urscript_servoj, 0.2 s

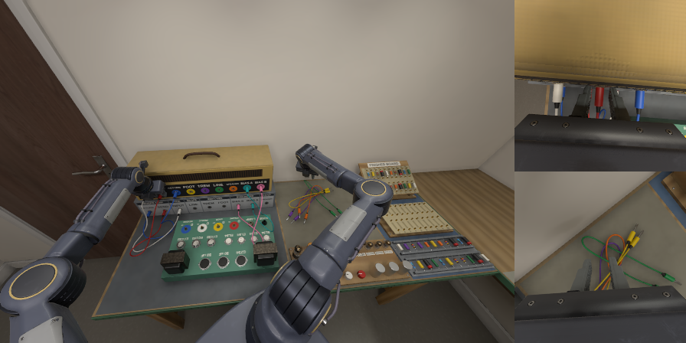R joints 87 57 78 75 -101 74 58, 382 -717 127, 4 -46 -89, -93 -34 13, 28. L joints -4 79 60 39 -78 67 4, 717 -51 169, 36 -25 -90, -57 -82 0, 28. Torso joints 558. Base. Head -40 41. Camera 37 -56 760, 58 -48 -66, -64 -77 0
servoj([1.5268, 0.9963, 1.3627, 1.3016, -1.7690, 1.2984, 1.0166]) # right
rq_move(191) # right
servoj([-0.0710, 1.3862, 1.0481, 0.6832, -1.3528, 1.1655, 0.0775]) # left
rq_move(191) # left
set_torso([0.558])
set_base([0.000, 0.000, 0.0000])
set_head([-0.6979, 0.7154])

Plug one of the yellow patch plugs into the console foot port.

servoj([1.5173, 1.1331, 1.4836, 1.2227, -2.0118, 1.4138, 1.1907]) # right
servoj([-0.0703, 1.3883, 1.0485, 0.6827, -1.3548, 1.1555, 0.0784]) # left
set_base([0.000, 0.000, -0.0001])
